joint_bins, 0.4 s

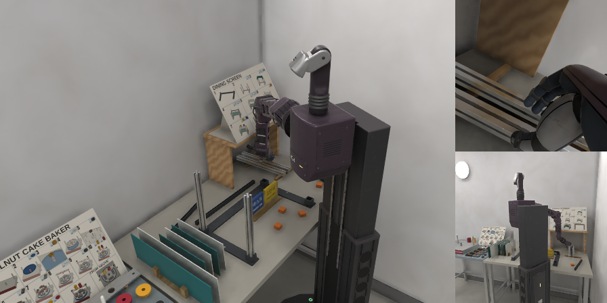R joints -31 79 -58 74 32 -44 -155, -24 -646 68, 10 -38 -92, -84 -53 13, 31, tips 13 18 104, 18 62 105, 3 61 105, -10 61 103, -23 63 92. Torso joints 842. Base. Camera 672 1006 1157, -25 -83 -50, -94 33 -7

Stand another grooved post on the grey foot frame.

151 99 129 78 136 136 89 100 128 128 128 128 128 128 128 128 128 128 128 128 128 128 128 128 128 128 128
